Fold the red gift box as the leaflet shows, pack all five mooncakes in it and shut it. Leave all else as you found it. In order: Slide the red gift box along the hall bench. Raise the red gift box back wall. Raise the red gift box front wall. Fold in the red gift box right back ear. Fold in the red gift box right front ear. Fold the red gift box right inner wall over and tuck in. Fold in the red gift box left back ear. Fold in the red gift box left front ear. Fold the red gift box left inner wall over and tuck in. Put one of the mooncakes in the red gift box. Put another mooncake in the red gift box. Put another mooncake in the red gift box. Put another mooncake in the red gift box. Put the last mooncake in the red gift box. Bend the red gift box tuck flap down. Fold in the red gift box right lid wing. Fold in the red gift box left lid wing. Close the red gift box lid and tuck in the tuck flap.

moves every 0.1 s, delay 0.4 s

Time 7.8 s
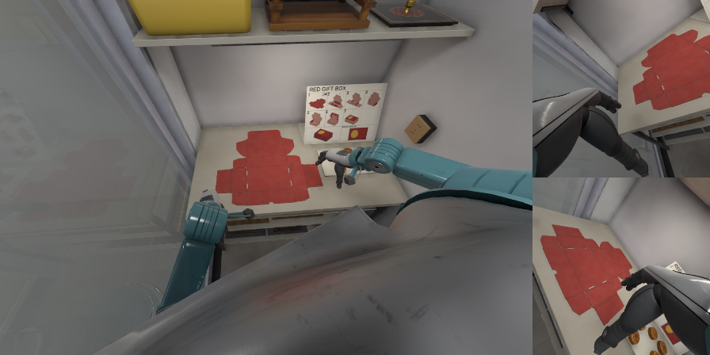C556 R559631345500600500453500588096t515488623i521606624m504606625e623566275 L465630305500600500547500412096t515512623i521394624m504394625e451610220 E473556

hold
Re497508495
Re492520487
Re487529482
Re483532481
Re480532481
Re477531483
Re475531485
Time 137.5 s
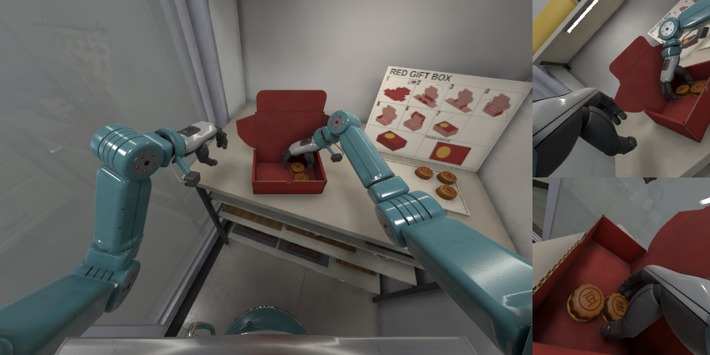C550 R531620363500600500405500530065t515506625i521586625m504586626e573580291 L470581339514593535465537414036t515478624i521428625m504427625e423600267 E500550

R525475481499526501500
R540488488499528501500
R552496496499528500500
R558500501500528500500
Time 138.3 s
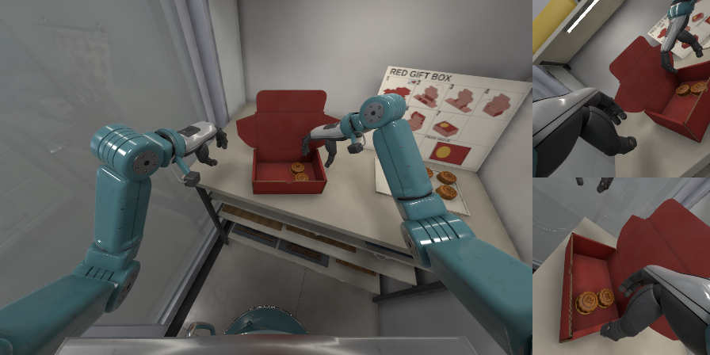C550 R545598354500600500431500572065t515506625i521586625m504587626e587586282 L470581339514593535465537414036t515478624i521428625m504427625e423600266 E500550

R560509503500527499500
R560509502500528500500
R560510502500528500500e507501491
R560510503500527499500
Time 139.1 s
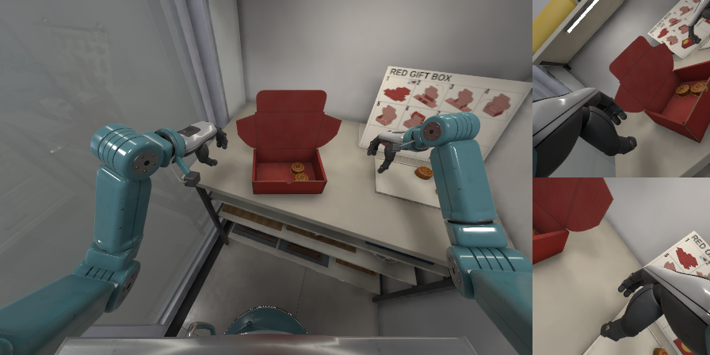C550 R597604356499600500506500600065t515506625i521586625m504587626e603589268 L470581339514593535465538414036t515478624i521428625m504427625e422600267 E500550

R560509503500528500500
R556509502500525500500
R535505502500516499500
R512501501
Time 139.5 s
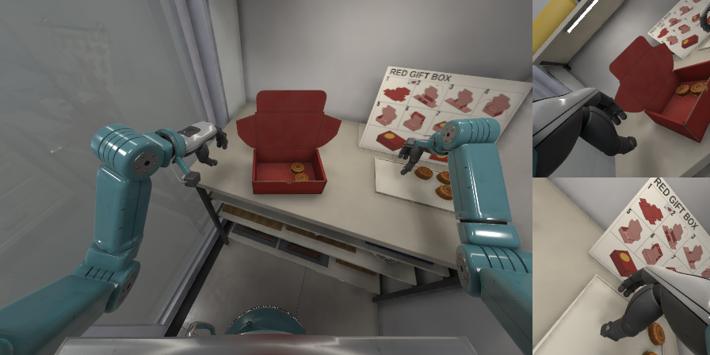C550 R623609357499600500544500590065t515506625i521586625m504587626e605587268 L470581339514593535465537414036t515478624i521428625m504427625e422600266 E500550

R500500501
hold
hold
hold
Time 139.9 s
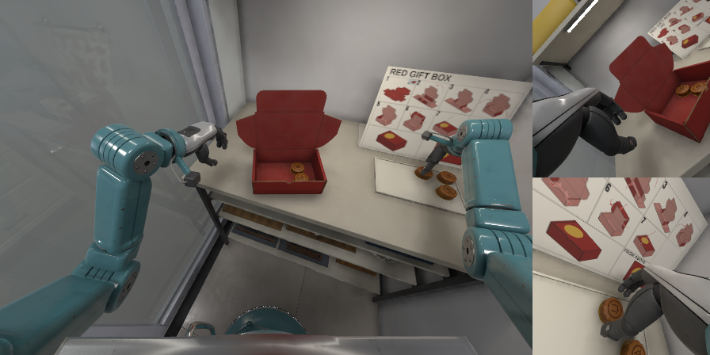C550 R644612358499600500572501569065t515506625i521586625m504587626e606581273 L470581339514593535465537414036t515478624i521428625m504427625e422600266 E500550

hold
R499499501
hold
hold
hold
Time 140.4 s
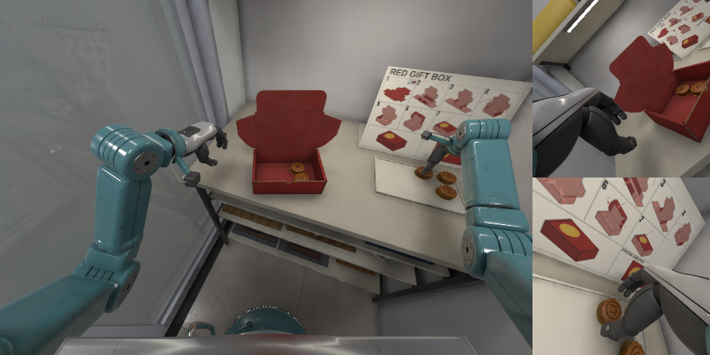C550 R645612358500600500572500569065t515506625i521586625m504587626e606581274 L470581339514593535465537414036t515478624i521428625m504427625e423600266 E500550

R502512501t500503500i500495500m500495500
R503522501
R502521501i500495500m500495500
R500513501t500503500i500495500m500495500
R499506500i500495500m500495500
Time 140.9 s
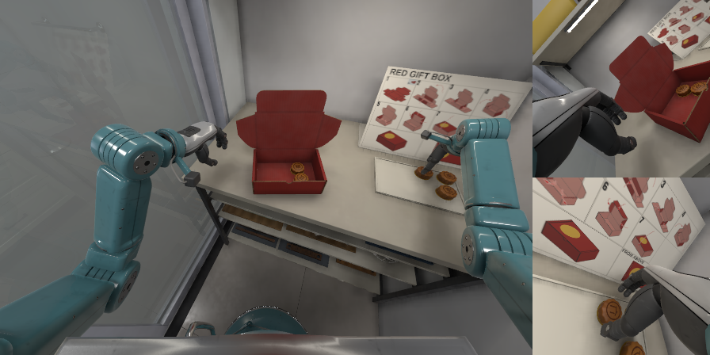C550 R644612359500600500572500569065t515506625i521586625m504587626e606581274 L470581339514593535465537414036t515478624i521428625m504427625e423600266 E500550

Rt500503500i500495500m500494500
Rt500503500i500495500m500494500
Rt500504500i500495500m500494500
Rt500504500i500495500m500494500
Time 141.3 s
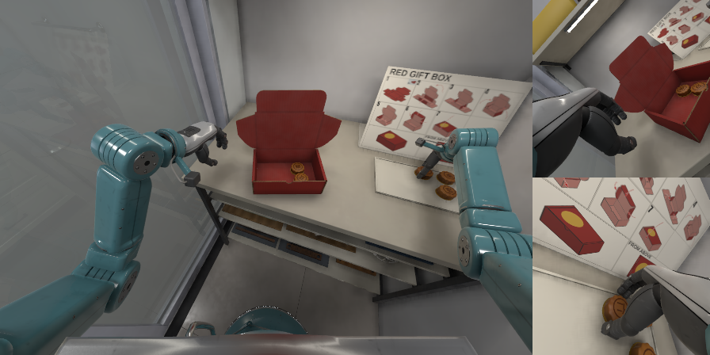C550 R645619359500600500572500569057t515509625i521581625m504581626e605582274 L470581339514593535465537414036t515478624i521428625m504427625e423600266 E500550

Rt499499500i500495500m500499500
Ri500495500m500500499
R500500499i500495500
R500492499i500495500
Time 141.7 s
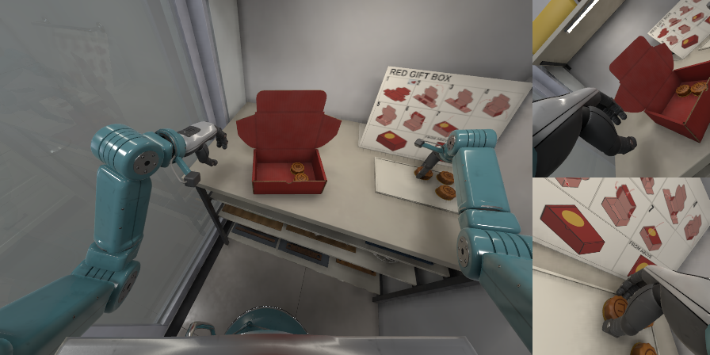C550 R645619359500600501572499569048t516512625i521576625m504575626e605582273 L470581339514593535465537414036t515478624i521428625m504427625e423600266 E500550

R498481500500499500500t500502500i500499500
R488471500500495500500t501507499i500498499m500498499
R475468499500489500500t501509499i500497499m500497500
R459476498500481500500t500508499i500496499m500496500
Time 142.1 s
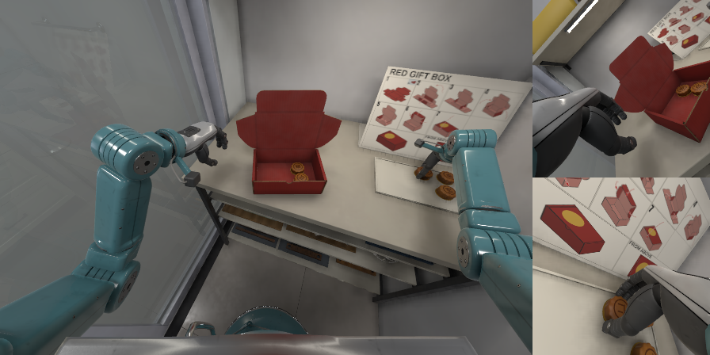C550 R645619359500600500572500569047t515511625i521571626m504574625e605582273 L470581339514593535465537414036t515478624i521428625m504427625e423600266 E500550

R446487498499475500500t499502500i500500501m500499500
R439493498499472501500t499504500i500498500m500496500
R437494497500472501500t500504500i500497500m500496500
R437494497500472501500t500505500i500495500
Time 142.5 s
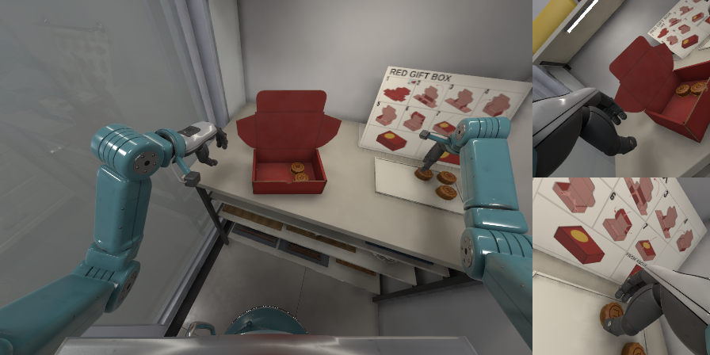C550 R640609359500600500567500575039t516516624i521568625m504572625e606582273 L470581339514593535465537414036t515478624i521428625m504427625e423600266 E500550

R437494497499472500500t500504500m500496500
R437494498499471501500t500504500i500496500m500496500
R437494498500471501500t500504500i500495500m500496500
R437494497500472501500t500504500m500496500
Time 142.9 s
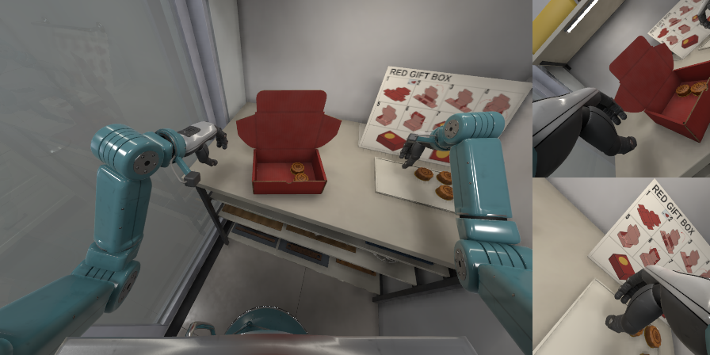C550 R616604358500600500534500594031t515521624i521566625m504568625e604587269 L470581339514593535465537414036t515478624i521428625m504427625e423600266 E500550

R437494497500472501500t500504500i500496500m500496500
R438493497500472501500t500504500i500495500m500496500
R439494497500472501500t500504500i500495500m500496500
R439496497500472500500t500504500i500495500m500496500
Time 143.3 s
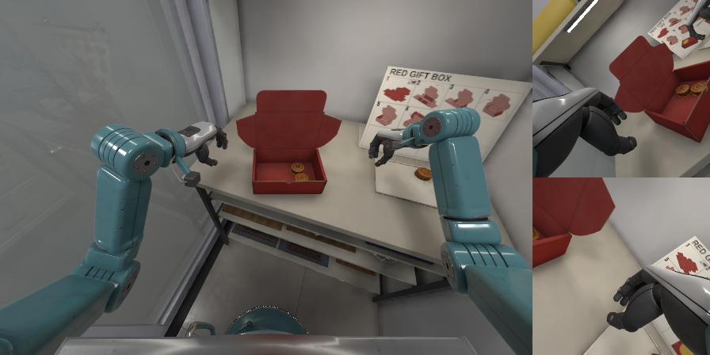C550 R589602356501600500493500600021t515526624i521561625m504564625e600589271 L470581339514593535465537414036t515478624i521428625m504427625e423600266 E500550

R439498497500472500500t500504500i500495500m500496500
R438499496499473501500t500504500m500495500
R439500495499477501500t500504500m500495500
R441504495500489500500t500504500m500495500
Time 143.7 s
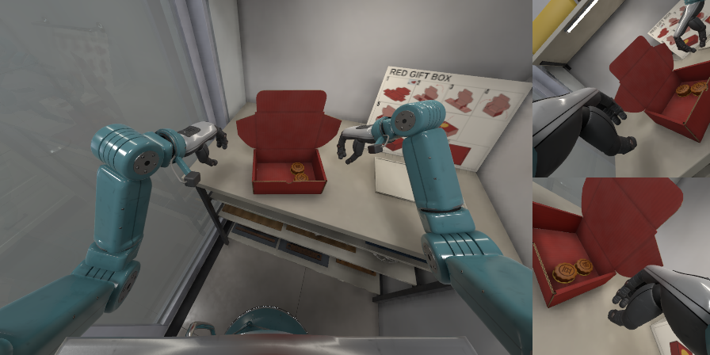C550 R562599355500600500453500588012t515530624i521555626m504559625e593588277 L470581339514593535465537414036t515478624i521428625m504427625e423600266 E500550

R446511496500502500500t500504500e475505504
R462527497500509501500t499504500e487511494
R480541498501511501500t499504500e495517485
R492543497t500505500
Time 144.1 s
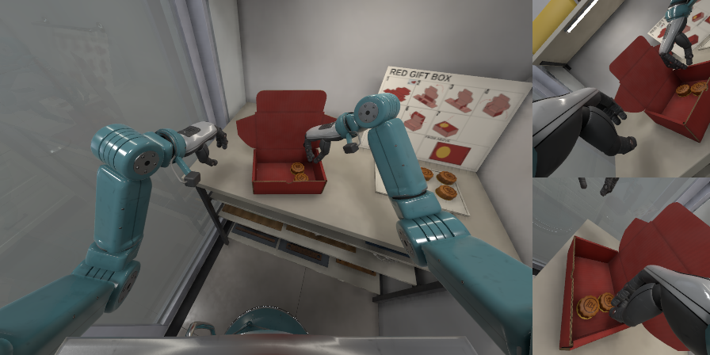C550 R533599353501600500422501562001t516536624i521550626m504553625e579586285 L470581339514593535465537414036t515478624i521428625m504427625e423600266 E500550

R497536497500503500500t500502499i500498499m500499500
R500524499500501500500t501506498i499495498m500498499
R501513500t500504499i499496499m500499500
R501505500
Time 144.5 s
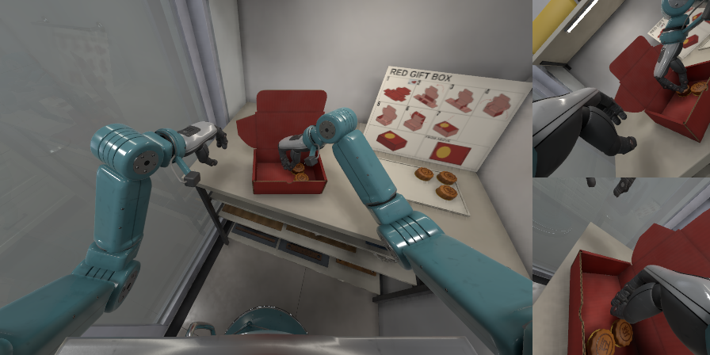C550 R519609351500600500428501570000t515539624i521551626m504550625e575590283 L470581339514593535465537414036t515478624i521428625m504427625e423600267 E500550

Ri500497499
Rt501503499i500497499
Ri500498499
hold
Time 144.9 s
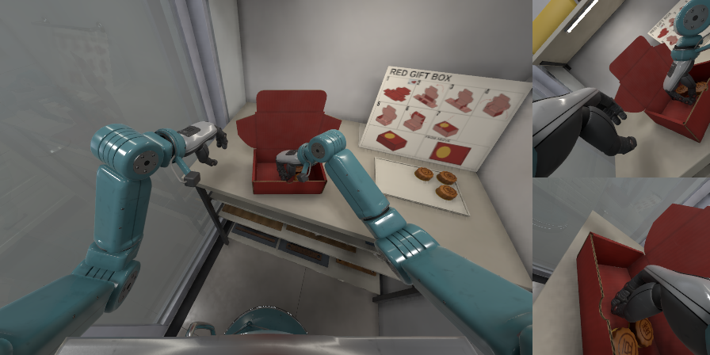C550 R519620351500600500430500572000t515541624i521551626m504549625e575594279 L470581339514593535465537414036t515478624i521428625m504427625e423600266 E500550

Ri500497499
Rt501504499m500499499
Rt500500499i499500500m500503500
Rt500487501i501513501m500514501
Rt500473501i501531501m500531501
Rt500469500i500532500m500532500
Ri499523498m500523499
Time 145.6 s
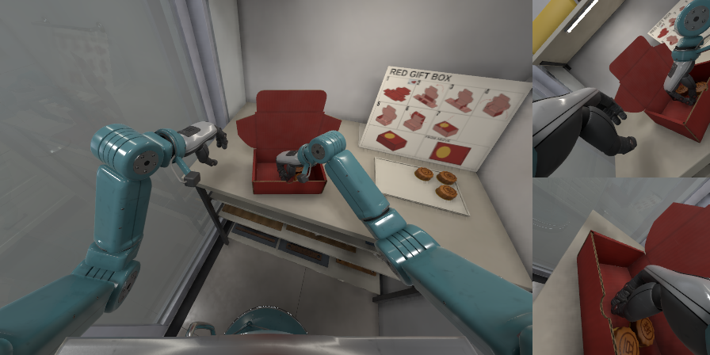C550 R519620351500600500430500572000t515541624i522551626m504550625e575594279 L470581339514593535465537414036t515478624i521428625m504427625e423600266 E500550

Ri499510498
hold
Ri500502500
hold
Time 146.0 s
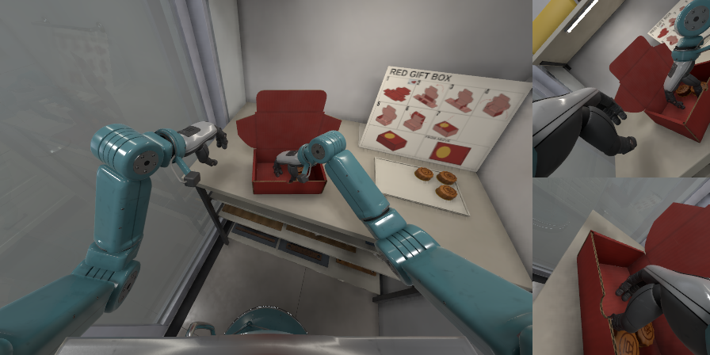C550 R519620351500600500430500572050t515515625i522580627m504580626e575594279 L470581339514593535465537414036t515478624i521428625m504427625e423600266 E500550

hold
R500486501500499500500
R500461502500498500500
R507449503500495500500
R518454502500492500500
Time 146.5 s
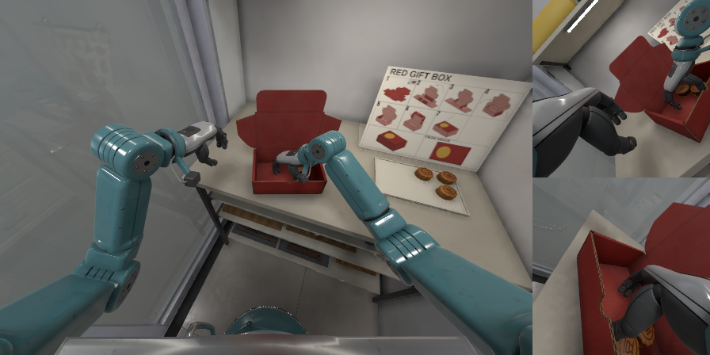C550 R519620351500600500430500572064t515507624i521586625m504586625e575594279 L470581339514593535465537414036t515478624i521428625m504427625e423600266 E500550

R534468503500492500500
R550483504
R559494504499506500500
R561499505499518500500
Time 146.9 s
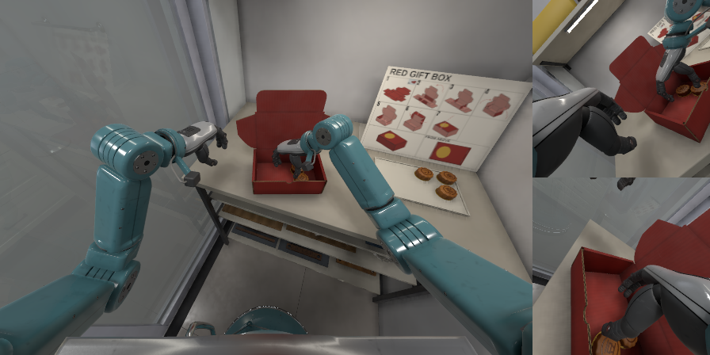C550 R520607351500600500428500569064t515507624i521586625m504586625e576589283 L470581339514593535465538414036t515478624i521428625m504427625e423600267 E500550

R562502505500526500500
R562505504500528500500
R562506503500529500500
R561508502500529500500
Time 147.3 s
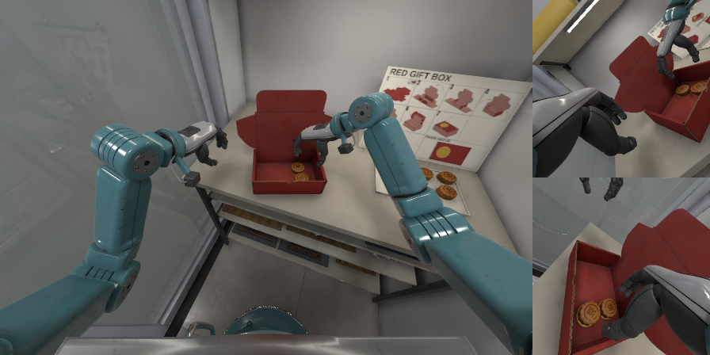C550 R539598353500600500425500566064t515507624i521586625m504586625e587584284 L470581339514593535465537414036t515478624i521428625m504427625e422600266 E500550

R561510501500528499500
R562510502500528499500e513503484
R562509502500528499500
R561510502500528500500
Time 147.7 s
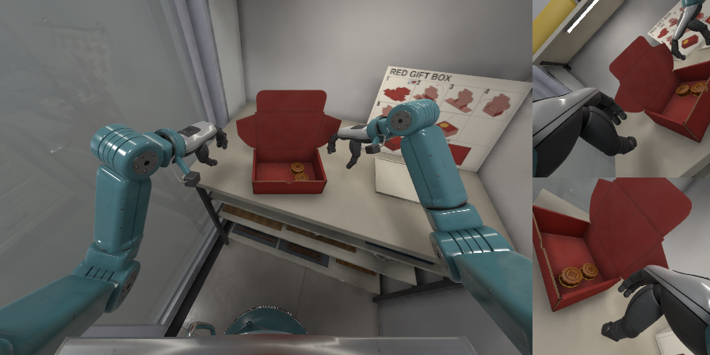C550 R565600355499600500457500590064t515507624i521586625m504586625e598586275 L470581339514593535465537414036t515478624i521428625m504427625e422600266 E500550

R561510502500529500500
R562509502500529499500
R562509501500528499500
R561509502500528499500
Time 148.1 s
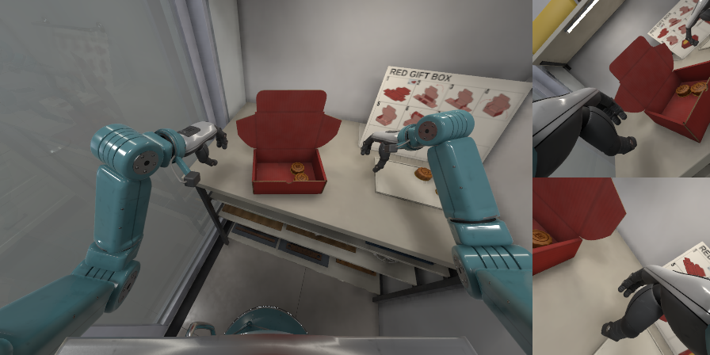C550 R592604356500600500497500600064t515507624i521586625m504586625e605587268 L470581339514593535465537414036t515478624i521428625m504427625e422600266 E500550

R561510502500528499500
R561510502500528499500
R548508501500522499500
R523503501500511499500
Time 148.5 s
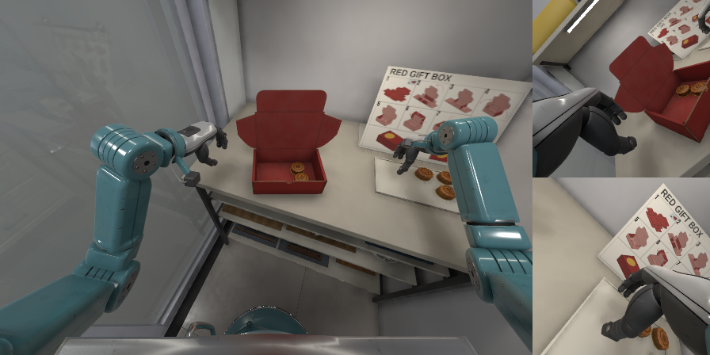C550 R618608356499600500539500592064t515507624i521586625m504586625e608585266 L470581339514593535465538414036t515478624i521428625m504427625e423600266 E500550

hold
R499500501
hold
R502507500500500500500t500506500i500495500m500495500
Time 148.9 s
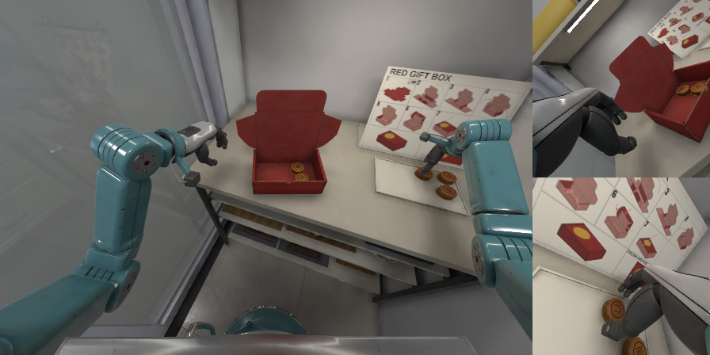C550 R642611357499600500571501571064t515507624i521586625m504586625e609581271 L470581339514593535465537414036t515478624i521428625m504427625e422600266 E500550

R506517501
R507520501t500506500i500495500m500495500
R504515501t500505500i500495500m500495500
R501508500t500499500i500495500m500495500
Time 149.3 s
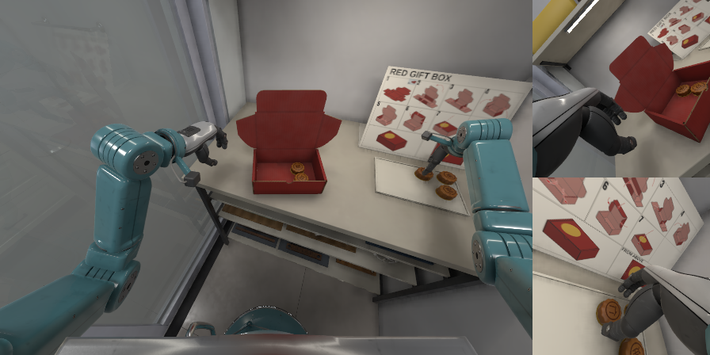C550 R644612357500600500572500569064t515507624i521586625m504586625e609580271 L470581339514593535465537414036t515478624i521428625m504427625e423600267 E500550

R500504500i500495500m500495500
R500501500i500495500m500495500
Ri500495500m500495500
Ri500495500m500495500
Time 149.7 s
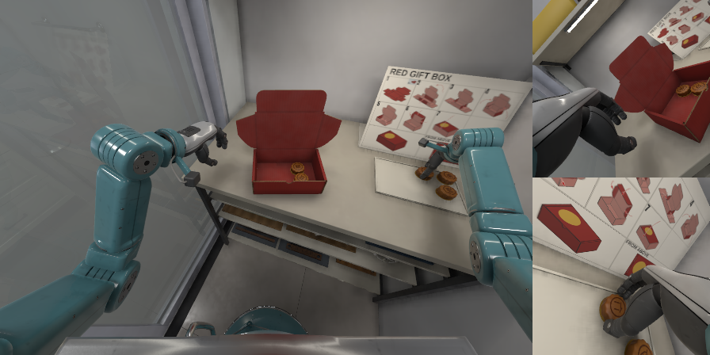C550 R646618357500600500572500569052t515514624i521581625m504580625e608581271 L470581339514593535465537414036t515478624i521428625m504427625e422600266 E500550

Ri500495500m500495500
Rt500504500i500499500m500500499
Rt501509499i500498499m500500499
Rt501510499i500498499
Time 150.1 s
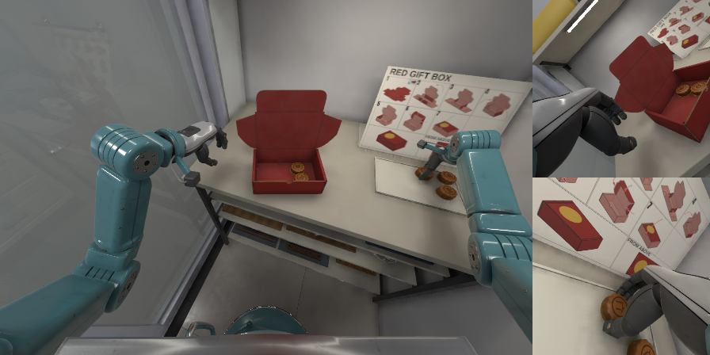C550 R646619357500600500572500569048t515511624i521575625m504574625e608581271 L470581339514593535465537414036t515478624i521428625m504427625e423600266 E500550

Ri500496499m500497500
Rt500507500i500495499
R500495500t500506500i500494499
R500485500
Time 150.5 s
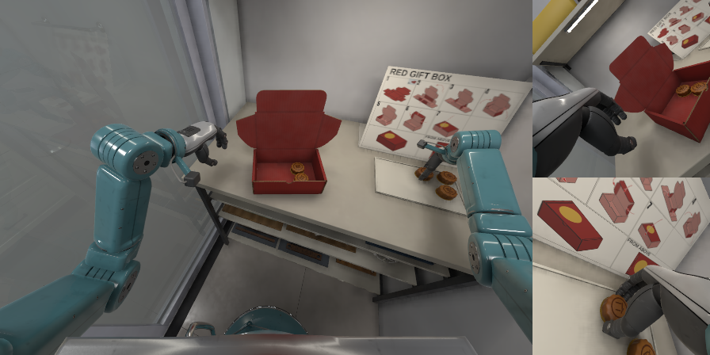C550 R646619357500600500572500569046t515512624i521573626m504573625e608581271 L470581339514593535465537414036t515478624i521428625m504427625e423600267 E500550

R493475500500497500500
R481469500500492500500
R465473499500484500500
R450482498500477500500
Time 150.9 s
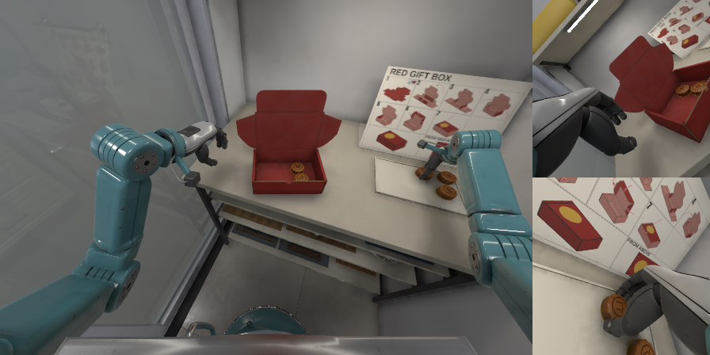C550 R646619357500600500572500569044t515513624i521573625m504572626e608581271 L470581339514593535465537414036t515478624i521428625m504427625e423600266 E500550

R441491498499473501500
R437494498499472501500
R436494499500472501500
R436495498500472501500
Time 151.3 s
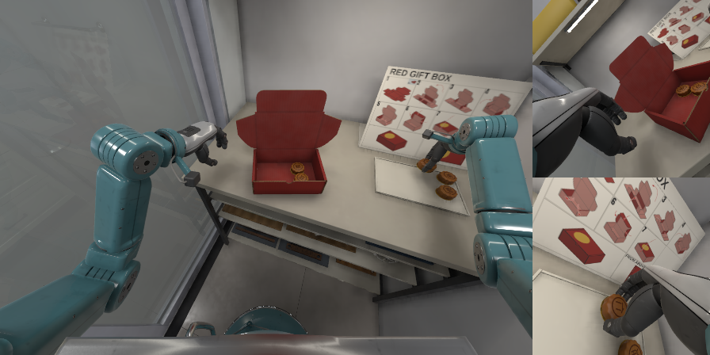C550 R638607357500600500564500577044t515513624i521572625m504572625e609581270 L470581339514593535465537414036t515478624i521428625m504427625e423600266 E500550

R437494498500472500500
R437494498499471500500
R437494499499471501500
R437494499500472501500
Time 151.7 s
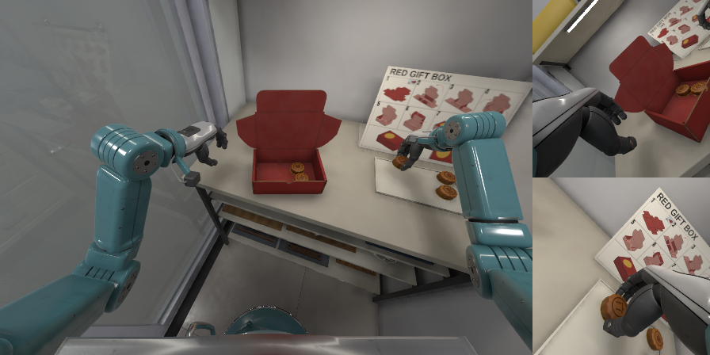C550 R613604356500600500529500596044t515513624i521572625m504572625e607585267 L470581339514593535465537414036t515478624i521428625m504427625e423600266 E500550

R437494499500472501500
R438494498500472501500
R438494498500472501500
R438496497500472501500
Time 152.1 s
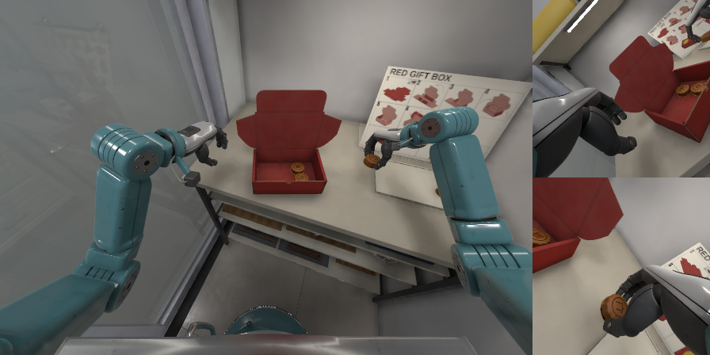C550 R586601355501600500487500599044t515513624i521572625m504572625e603587270 L470581339514593535465537414036t515478624i521428625m504427625e423600267 E500550

R438498496500473500500
R439500495500474500500
R440503495500483501500
R442506496500496501500
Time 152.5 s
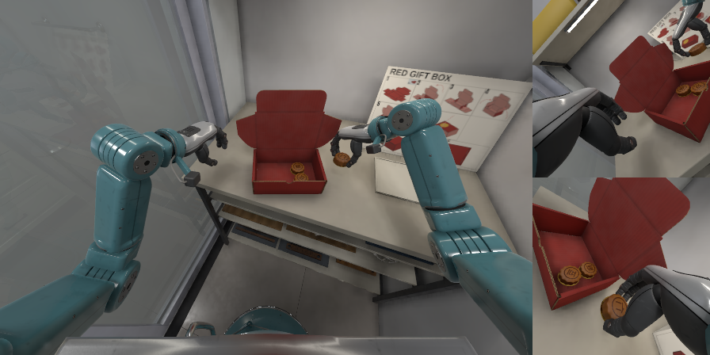C550 R559599355500600500448500586044t515513624i521572625m504572625e595586277 L470581339514593535465537414036t515478624i521428625m504427625e423600267 E500550

R453518497500506500500
R471535497500511500500
R486544497500509501500
R495540498500505501500
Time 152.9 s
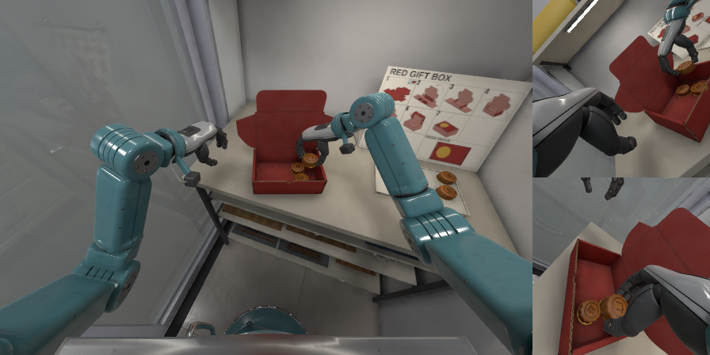C550 R533599352500600500422500563044t515513624i521572625m504572625e584585285 L470581339514593535465537414036t515478624i521428625m504427625e423600266 E500550

R499528499t500507500i499497500
R501517499
R501508499
hold
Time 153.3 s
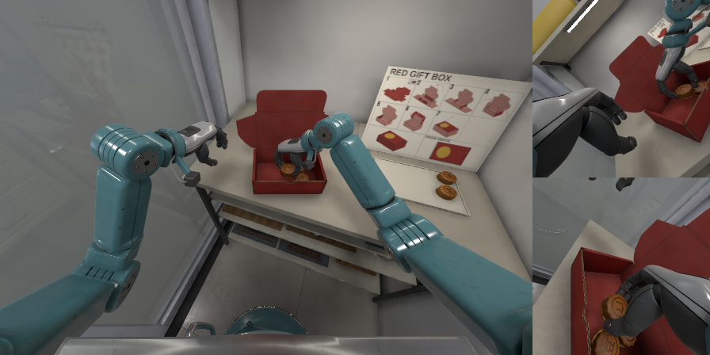C550 R519611351500600500429500571044t515513624i521572625m504572625e575591282 L470581339514593535465537414036t515478624i521428625m504427625e423600267 E500550

hold
hold
hold
hold
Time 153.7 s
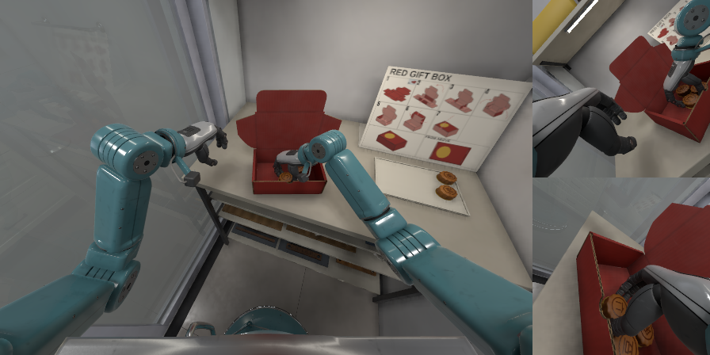C550 R519620351500600500430500572044t515514625i521573626m504572626e575594279 L470581339514593535465537414036t515478624i521428625m504427625e422600267 E500550

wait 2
Rt500503500i500498500m500499500
Rt500500499i500499500m500499500
Rt500499500i500501500m500501500
Rt500499500i500502500m500502500
Rt500498500i500503500m500503500
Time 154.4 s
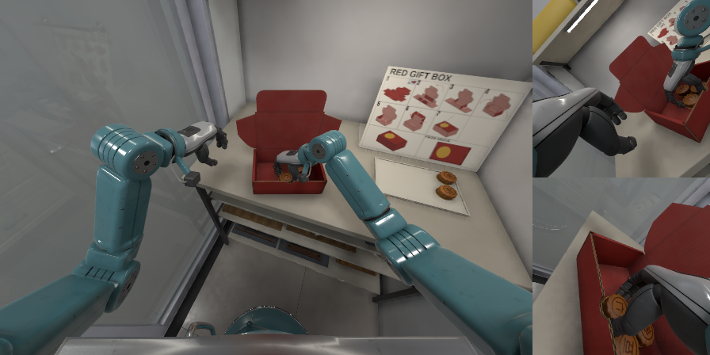C550 R519620351500600500430500572044t515514625i521573626m504572626e575594279 L470581339514593535465537414036t515478624i521428625m504427625e423600266 E500550

Rt500497500i500503500m500503500
Rt500493500i500510500m500511500
Ri500511500m500511500
Rt500498500
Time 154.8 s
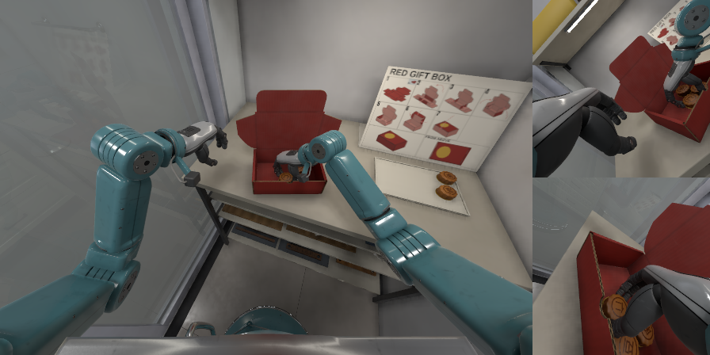C550 R519620351500600500430500572047t515512624i521574626m504574626e575594279 L470581339514593535465537414036t515478624i521428625m504427625e423600267 E500550

hold
R500486500500499500500
R500460501500498500500
R507447502500495500500t500501500
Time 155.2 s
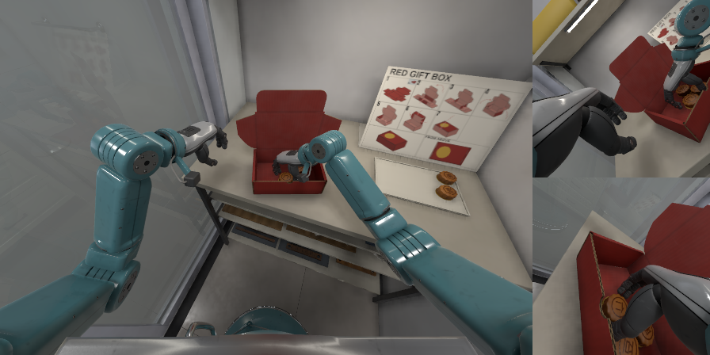C550 R519620351500600500430500572064t515506624i521585626m504584626e575594279 L470581339514593535465537414036t515478624i521428625m504427625e423600267 E500550

R520454502500492500500
R538470502500493500500
R554485501500498500500
R562495500500507500500
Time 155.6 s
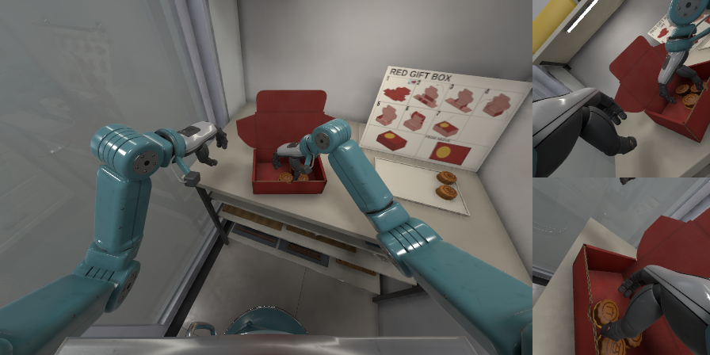C550 R519609351500600500429500570065t515506624i521587626m504586626e575591281 L470581339514593535465537414036t515478624i521428625m504427625e423600266 E500550

R564500498499517500500
R564502497499523500500
R565505498500525499500e527506475
R565507499500525499500e523505476
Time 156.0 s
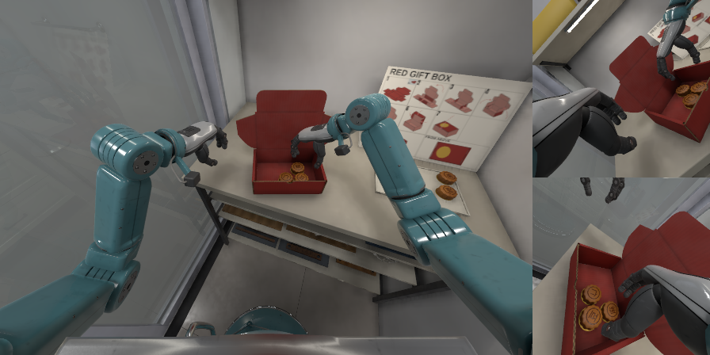C550 R537598352500600500425500566064t515507624i521587626m504586626e584585284 L470581339514593535465538414036t515478624i521428625m504427625e423600266 E500550

R564508500500525500500
R564508501500525500500
R564508501500525499500
R564508502500524499500
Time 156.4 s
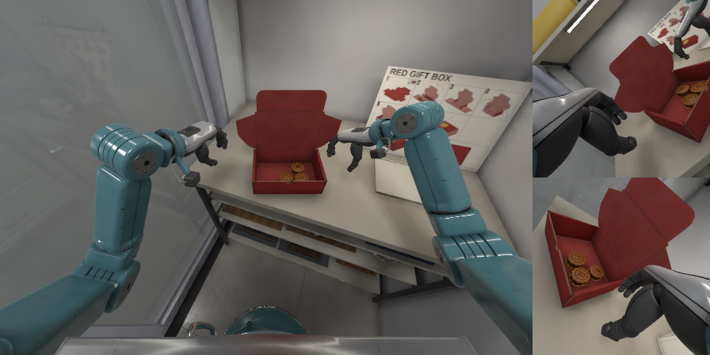C550 R564599351500600500450500587064t515507624i521587626m504586626e598587275 L470581339514593535465537414036t515478624i521428625m504427625e422600266 E500550

R564508502500524500500
R564508501500525500500
R564508501500525499500
R563508501500525499500
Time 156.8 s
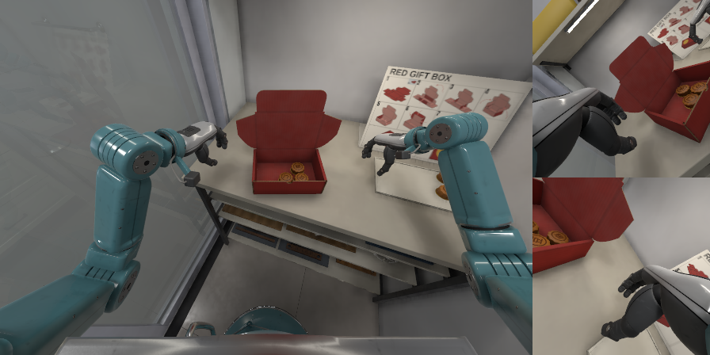C550 R592603351500600500485500599064t515507624i521587626m504586626e607587266 L470581339514593535465538414036t515478624i521428625m504427625e422600267 E500550

R564508501500525499500
R564508501500525499500
R564508501500525499500
R564508502500525499500
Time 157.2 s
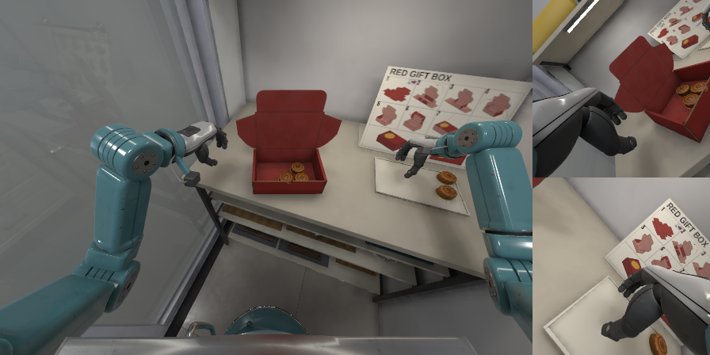C550 R619606352499600500521500598064t515507624i521587626m504586626e612585262 L470581339514593535465538414036t515478624i521428625m504427625e423600267 E500550

R564508502500525499500
R549506501500519499500
R524503501500509499500
hold
